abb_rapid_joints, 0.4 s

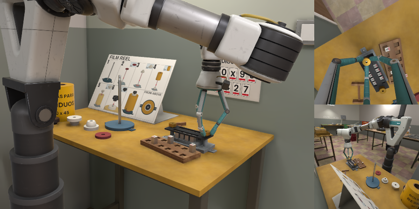R joints 56 57 -60 105 -109 93 96, 467 -243 862, 0 0 -100, -60 80 0, 21, tips 0 -17 199, 14 8 199, -15 9 199. Torso joints 379. Base. Camera -329 -737 1162, 73 65 -23, 67 -74 3
MoveAbsJ [55.6,56.5,-60.2,105.1,-108.8,93.4,96.3], vmax, fine, tool0;
g_MoveTo 20.6;
Set_thumb [0.0,-16.7,198.8];
Set_index [14.2,8.2,198.9];
Set_middle [-14.6,8.8,199.3];
Set_torso [379.0];
Set_base [0.0,0.0,0.0];

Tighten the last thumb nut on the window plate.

MoveAbsJ [51.7,54.9,-54.7,105.1,-111.1,96.4,157.6], vmax, fine, tool0;
g_MoveTo 6.1;
Set_thumb [0.0,-7.3,196.0];
Set_index [1.2,4.8,194.8];
Set_middle [-2.4,-1.8,194.2];
Set_base [0.0,0.1,0.0];
